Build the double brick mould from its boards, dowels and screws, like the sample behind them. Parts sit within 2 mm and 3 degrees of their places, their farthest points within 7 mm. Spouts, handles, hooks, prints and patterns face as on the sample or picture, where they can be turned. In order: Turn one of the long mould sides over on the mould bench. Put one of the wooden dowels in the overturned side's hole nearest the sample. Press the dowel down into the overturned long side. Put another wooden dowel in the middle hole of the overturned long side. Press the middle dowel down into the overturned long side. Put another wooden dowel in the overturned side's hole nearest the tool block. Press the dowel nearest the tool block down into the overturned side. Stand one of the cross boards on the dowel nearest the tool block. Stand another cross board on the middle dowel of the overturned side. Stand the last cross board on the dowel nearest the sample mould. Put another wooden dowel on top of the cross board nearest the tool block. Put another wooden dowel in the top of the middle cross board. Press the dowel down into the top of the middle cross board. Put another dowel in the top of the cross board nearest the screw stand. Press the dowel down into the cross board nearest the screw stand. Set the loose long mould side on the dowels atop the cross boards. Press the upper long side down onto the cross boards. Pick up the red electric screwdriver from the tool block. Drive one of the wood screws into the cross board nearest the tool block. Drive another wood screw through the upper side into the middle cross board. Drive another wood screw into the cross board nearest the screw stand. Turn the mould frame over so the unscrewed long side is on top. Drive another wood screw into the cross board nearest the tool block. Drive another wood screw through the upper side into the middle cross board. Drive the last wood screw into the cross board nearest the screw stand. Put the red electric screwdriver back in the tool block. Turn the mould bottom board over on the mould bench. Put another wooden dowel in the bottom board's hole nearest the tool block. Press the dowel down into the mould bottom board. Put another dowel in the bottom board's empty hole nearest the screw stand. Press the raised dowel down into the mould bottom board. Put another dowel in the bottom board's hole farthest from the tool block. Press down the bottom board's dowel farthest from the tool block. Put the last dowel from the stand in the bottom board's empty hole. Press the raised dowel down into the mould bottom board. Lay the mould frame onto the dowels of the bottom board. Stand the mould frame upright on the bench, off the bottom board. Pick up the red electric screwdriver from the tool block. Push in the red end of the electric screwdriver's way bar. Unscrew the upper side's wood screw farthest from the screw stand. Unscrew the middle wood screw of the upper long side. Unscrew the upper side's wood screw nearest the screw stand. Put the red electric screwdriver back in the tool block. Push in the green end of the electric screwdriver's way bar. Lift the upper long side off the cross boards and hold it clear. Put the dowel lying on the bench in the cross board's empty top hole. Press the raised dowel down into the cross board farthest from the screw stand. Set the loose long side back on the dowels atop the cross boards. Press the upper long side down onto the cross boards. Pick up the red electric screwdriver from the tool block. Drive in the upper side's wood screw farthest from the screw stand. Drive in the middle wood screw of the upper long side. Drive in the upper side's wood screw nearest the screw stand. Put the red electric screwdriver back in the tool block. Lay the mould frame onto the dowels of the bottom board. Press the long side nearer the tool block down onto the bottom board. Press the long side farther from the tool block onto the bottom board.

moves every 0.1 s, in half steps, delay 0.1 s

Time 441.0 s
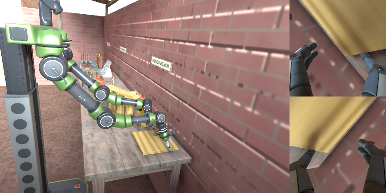C519 R559674531555569548509438578112t500431643i512560647m488560647e449617489 L544674577572569495445562556111t500569643i512440646m488440647e428607571

Rt500513503 L500508472t500488503
Rt500516504 Lt500484504
Rt500519505 Lt500481505
Rt500521505 Lt500479505
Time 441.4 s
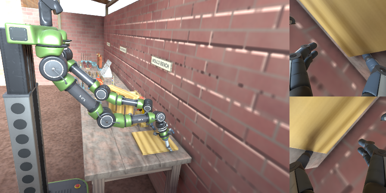C519 R559674532555569547508440579115t500428642i512560647m488560647e449618489 L544674575572569495445561558115t500572642i512440646m488440647e429607570

Rt500524505 Lt500477505
R489504521t500526505 L501504478t500475505
R489488523t500528505 L503486476t500473505
R488466527t500529505 L504464472t500472505
R488432527t500531505 L504430472t500470505
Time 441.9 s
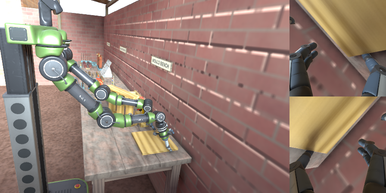C519 R559674532554570547509440580114t500429642i512560647m488560647e449618489 L544674575571570496445560558114t500571642i512440646m488440647e429607570

R483400525t500534506 L500398472t500467506
R481380525t500537506 L498378472t500464506
R483372525t500539505 L498370472490498495500t500462505
R488370527t500541505 L504366474t500460505
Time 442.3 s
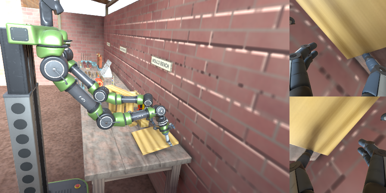C519 R558661532554570547509440579115t500428643i512560647m488560647e448619489 L543661575571570496444560557115t500572643i512440646m488440647e426610570

R492368529t500541504 L510366473t500460504
R494368530t500541503 L512366473t500459504
R496370530512502501500t500541503 L512368473490498495500t500459503
R488384529514500495500t500542502 L504378472491498486500t500458503
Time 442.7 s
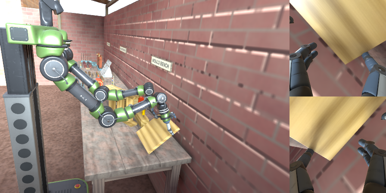C519 R558639531555570546509440580113t500430644i512560647m488560647e451616490 L543640575571570496444560557113t500571643i512440646m488440647e428608570

R478404527517500485500t500541502 L494400466495500476500
R459438522521500475500 L478434461498500466500
R445466517524500467500 L465464456502500458500
R437486514526500462500 L455484451501500454500
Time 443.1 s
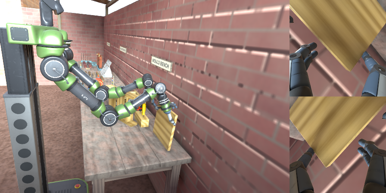C519 R557623531560563548504438578110t500432644i512560647m488560647e451616490 L542623575577564498450563559112t500569643i512440646m488440647e427609569

R435494512528498460500 L453492451501500452500
R435494514528498460500 L453492451501502452500
R433498512526498462500 L451494451501502454500
R420510509522498473500 L437508446498502464500
